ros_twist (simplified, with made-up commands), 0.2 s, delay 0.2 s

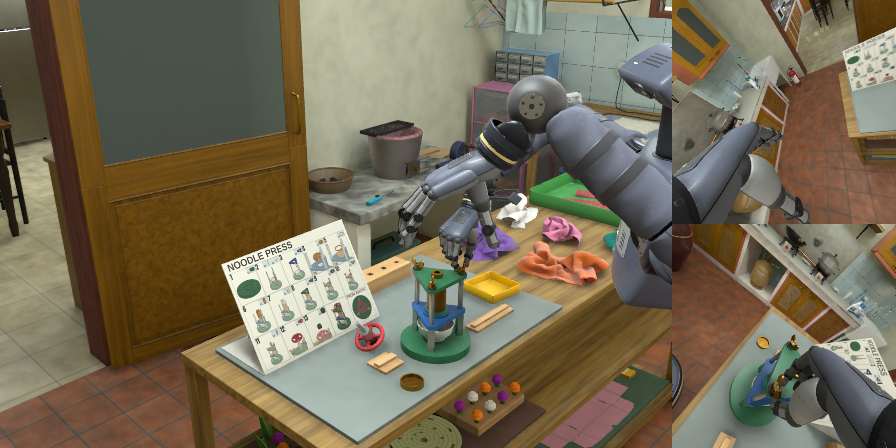R 457 -193 225, -1 -1 -100, 55 84 -1, 10, tips 15 28 125, 15 63 125, 7 43 71, -10 40 63, -21 39 56. L 415 475 579, 0 0 -100, -100 0 0, 96, tips 15 12 123, 21 -106 124, 4 -106 125, -13 -107 122, -28 -104 102. Base. Camera 317 1412 978, 25 -89 -37, -97 -26 -3

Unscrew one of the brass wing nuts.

right_twist: {linear: {x: -0.003, y: 0.002, z: 0.000}, angular: {x: 0.00, y: -0.01, z: 1.50}}
right_gripper: {position: 0.000}
right_thumb: {thumb_x: -0.004, thumb_y: -0.018, thumb_z: 0.010}
right_index: {index_x: 0.000, index_y: 0.016, index_z: 0.006}
right_middle: {middle_x: 0.001, middle_y: 0.001, middle_z: -0.013}
right_ring: {ring_x: 0.001, ring_y: 0.000, ring_z: -0.014}
right_little: {little_x: -0.003, little_y: 0.000, little_z: -0.008}
left_twist: {linear: {x: 0.000, y: 0.000, z: 0.000}, angular: {x: 0.00, y: 0.00, z: 0.00}}
left_gripper: {position: 0.096}
left_thumb: {thumb_x: 0.000, thumb_y: 0.000, thumb_z: 0.000}
left_index: {index_x: 0.000, index_y: 0.000, index_z: 0.000}
left_middle: {middle_x: 0.000, middle_y: 0.000, middle_z: 0.000}
left_ring: {ring_x: 0.000, ring_y: 0.000, ring_z: 0.000}
left_little: {little_x: 0.000, little_y: 0.000, little_z: 0.000}
cmd_vel: {linear: {x: 0.000, y: 0.000}, angular: {z: 0.00}}
